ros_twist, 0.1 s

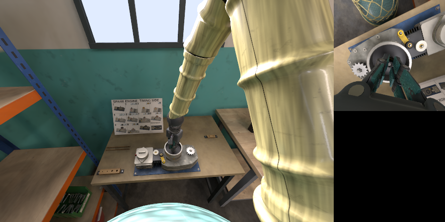R 549 -78 977, 0 1 -100, 66 76 1, 13. Camera 136 -7 1575, 79 -6 -61, -7 -100 0

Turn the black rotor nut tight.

twist: {linear: {x: 0.000, y: 0.000, z: 0.000}, angular: {x: 0.00, y: 0.00, z: 0.00}}
gripper: {position: 0.024}
